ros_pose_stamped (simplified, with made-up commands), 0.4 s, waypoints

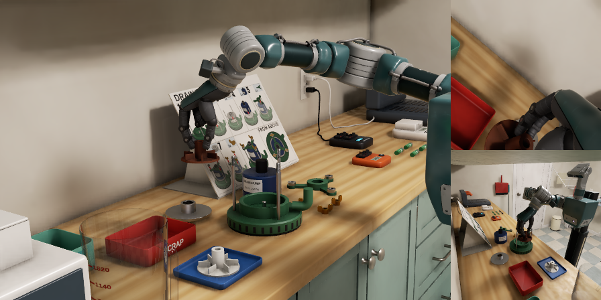R 594 135 213, -1 0 -100, 99 12 -1, 15, tips 15 30 124, 24 59 125, 6 62 126, -10 43 56, -22 42 51. Camera -275 1090 523, 62 -74 -25, -77 -63 -3
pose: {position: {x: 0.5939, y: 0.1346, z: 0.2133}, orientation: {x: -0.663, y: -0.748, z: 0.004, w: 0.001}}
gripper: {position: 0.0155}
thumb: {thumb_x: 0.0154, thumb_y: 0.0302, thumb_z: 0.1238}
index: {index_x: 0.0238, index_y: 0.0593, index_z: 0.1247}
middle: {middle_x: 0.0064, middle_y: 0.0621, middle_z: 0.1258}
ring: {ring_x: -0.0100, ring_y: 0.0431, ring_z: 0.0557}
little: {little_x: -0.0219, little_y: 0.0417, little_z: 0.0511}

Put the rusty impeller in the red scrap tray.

pose: {position: {x: 0.6316, y: 0.2250, z: 0.1860}, orientation: {x: -0.636, y: -0.772, z: -0.001, w: 0.003}}
gripper: {position: 0.0009}
thumb: {thumb_x: 0.0166, thumb_y: 0.0457, thumb_z: 0.1189}
index: {index_x: 0.0225, index_y: 0.0527, index_z: 0.1224}
middle: {middle_x: 0.0060, middle_y: 0.0529, middle_z: 0.1222}
ring: {ring_x: -0.0102, ring_y: 0.0434, ring_z: 0.0554}
little: {little_x: -0.0213, little_y: 0.0410, little_z: 0.0513}
